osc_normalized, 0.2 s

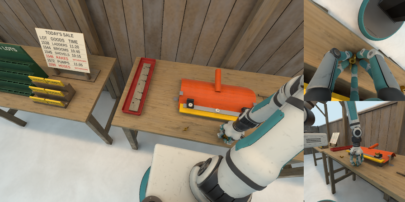R 353 -184 15, 0 0 -100, 32 95 0, 29, tips 0 -23 146, 22 -7 146, 13 18 147, -13 18 147, -22 -7 147. Base. Camera 9 199 833, 52 10 -85, 20 -98 0

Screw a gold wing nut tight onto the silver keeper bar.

[0.000, 0.000, 0.000, 0.000, 0.000, 0.000, 0.71, 0.000, 0.025, 0.000, -0.027, 0.006, -0.001, -0.020, -0.027, -0.001, 0.019, -0.028, -0.001, 0.033, 0.014, -0.001, 0.000, 0.000, 0.000]
